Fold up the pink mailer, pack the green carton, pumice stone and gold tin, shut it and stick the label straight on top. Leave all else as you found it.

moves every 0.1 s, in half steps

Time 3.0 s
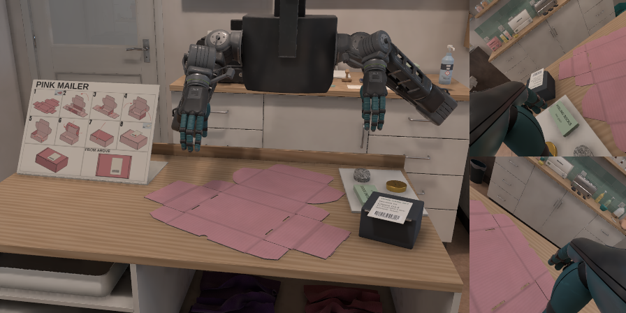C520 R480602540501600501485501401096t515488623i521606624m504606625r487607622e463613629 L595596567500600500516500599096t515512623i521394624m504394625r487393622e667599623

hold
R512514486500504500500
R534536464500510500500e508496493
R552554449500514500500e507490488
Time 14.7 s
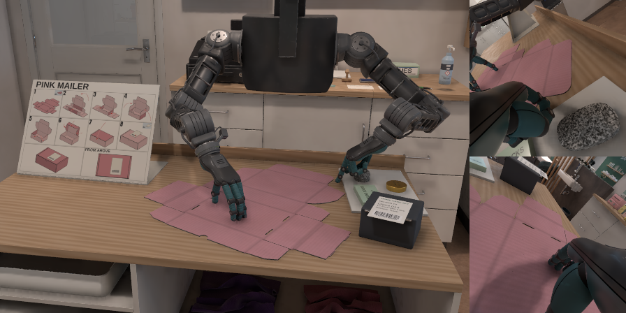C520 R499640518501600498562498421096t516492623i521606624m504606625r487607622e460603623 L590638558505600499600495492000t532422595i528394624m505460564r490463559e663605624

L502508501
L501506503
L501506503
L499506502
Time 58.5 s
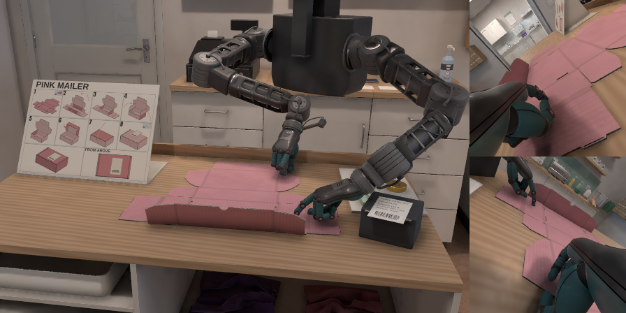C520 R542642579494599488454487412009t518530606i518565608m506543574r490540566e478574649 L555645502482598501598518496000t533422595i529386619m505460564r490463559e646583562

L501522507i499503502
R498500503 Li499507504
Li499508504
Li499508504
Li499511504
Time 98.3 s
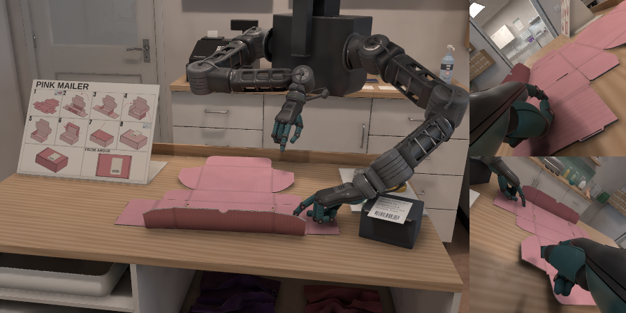C520 R545624597496600494447493415000t546588590i528619617m505549602r488557609e474582654 L554646502475597500597525499000t533422595i530386619m505460564r490463559e648584563

Ri500493503 Li498536507
Rt498497501m500500493
Rm500501495
R501516510501498498500t500498500
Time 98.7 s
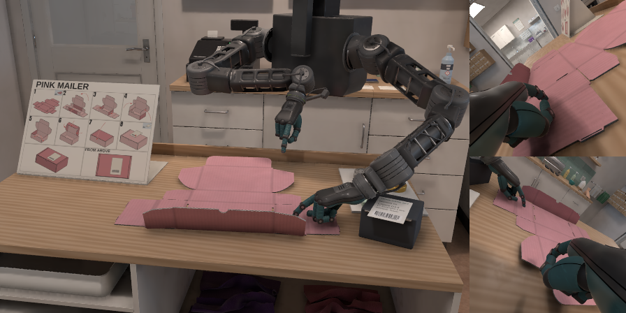C520 R545624597496600494447493415000t533579594i529610621m505540566r490538559e474582654 L554646502475597500597525499000t533422595i530386619m505460564r490463559e648584563

R499538511504498498500
R496558511506498497500t499499500
R496564511507498495500e495520513 Li498535508
R497560510507498495500
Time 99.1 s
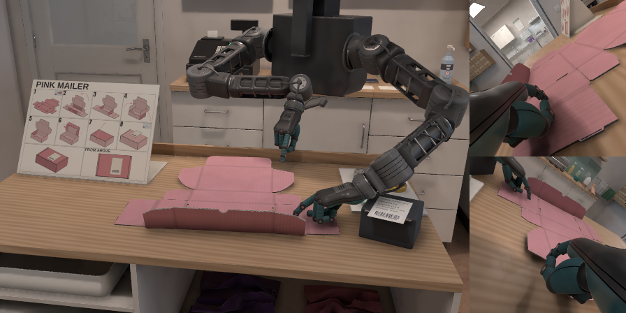C520 R545633597498600497449497414000t533578594i529610621m505541564r490538559e473585656 L554646502475597500597525499000t533422595i530386619m505460564r490463559e648584563

R494548506506500497500
R495532501 Li498534507
R496518495500500500500
R498504496496500502500
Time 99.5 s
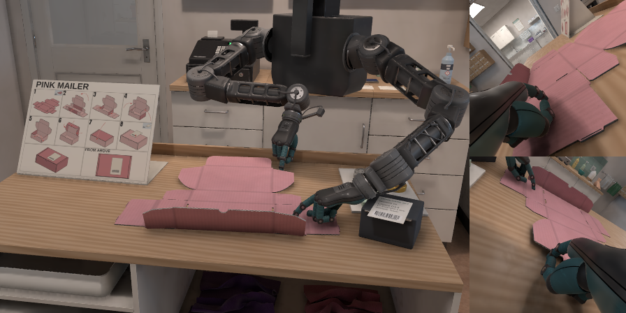C520 R544640595500600499449499414000t532578594i529610621m505541564r490538559e473588657 L554646502475597500597525499000t533422595i529386619m505460564r490463559e648584563

R500492500494502503500
R501480503490502506500
R502470501486504508500
R502464497484504512500
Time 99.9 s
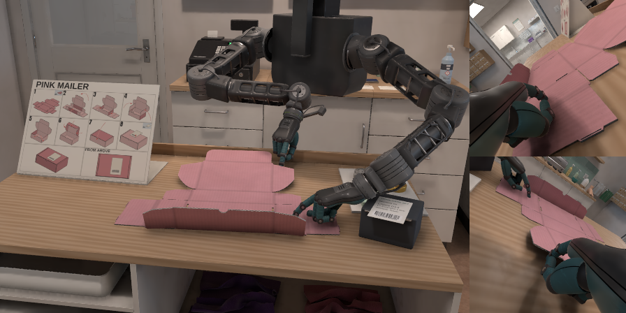C520 R544636593496600492448491415000t532578594i528608622m505541564r490538559e474586656 L554646502475597500597525499000t533422595i529385619m505460564r490463559e648584563

R502460492481504512500e512474479 Li499534507
R501458487481504512500
R500456479481504512500
R500458472484504512500i501503499
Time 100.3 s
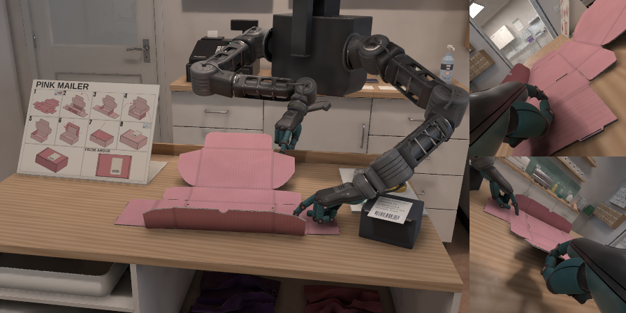C520 R543627588487597479447476419000t532578594i528607622m505541564r490538559e477581652 L554646502475597500597525499000t533422595i529385619m505460564r490463559e648584563

R499460465484504512500i501504499e521494484
R497462461487502511500e518514492
R493462457489498507500i502505499e512522500
R486458453492492507500e500502500
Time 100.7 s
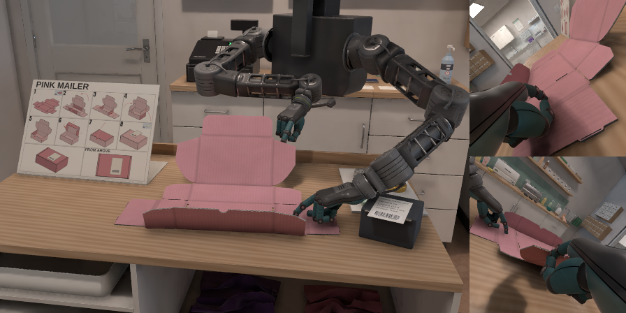C520 R543618579480593470448464423000t532578594i528609622m505541564r490538559e480582650 L554646502475597500597525499000t533422595i529385619m505460564r490463559e648584563

R480452447493486505500i502504498e488478500
R476448440494482503500i501501499e477464503
R472450431497478501500i500502499e476462505
R471456426500476500500i500505498e482466503
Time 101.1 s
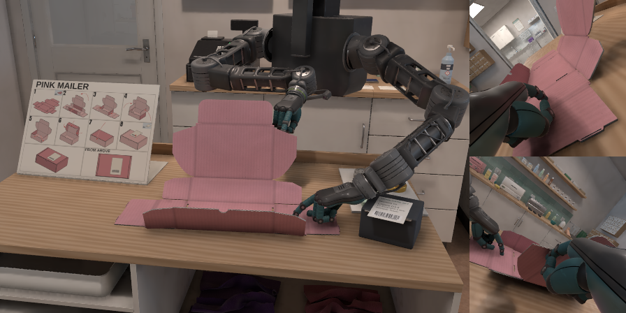C520 R538608565481591464458459419000t532578594i530609622m505541564r490538559e477576650 L554646502475597500597525499000t533422595i529385619m505460564r490463559e648584563

R468462422503474499500i499505498e487472502
R470472423504476498500i499505497e493480501
R472484429505478496500i499505498e496482500
R474506460502480497500i499503498
